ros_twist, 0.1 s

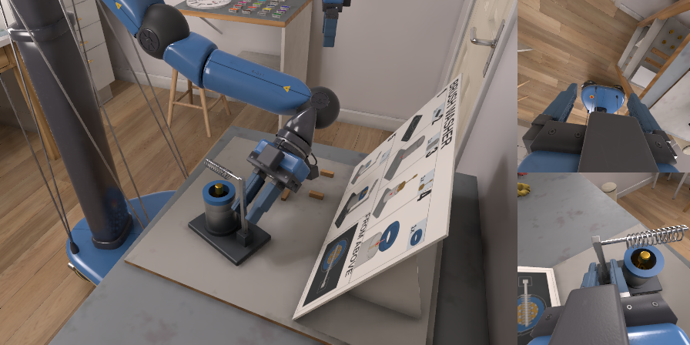R 490 -498 95, -50 -65 -58, -79 61 0, 24. L 632 87 201, 0 0 -100, 0 -100 0, 94. Base. Camera 567 -976 567, -9 78 -62, 99 11 0

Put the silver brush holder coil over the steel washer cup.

right_twist: {linear: {x: 0.000, y: 0.000, z: 0.000}, angular: {x: 0.00, y: 0.00, z: 0.00}}
right_gripper: {position: 0.030}
left_twist: {linear: {x: 0.000, y: 0.000, z: 0.000}, angular: {x: 0.00, y: 0.00, z: 0.00}}
left_gripper: {position: 0.094}
cmd_vel: {linear: {x: 0.000, y: 0.000}, angular: {z: 0.00}}
